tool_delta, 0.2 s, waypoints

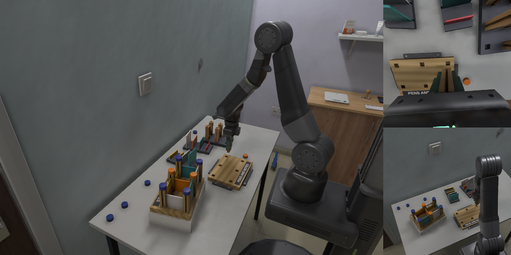R 196 655 1022, 0 100 1, 43 -1 90, 23. Base. Camera 747, 0 47 88, 100 -1 0

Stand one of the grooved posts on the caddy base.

R480451496500500501478 B500500500
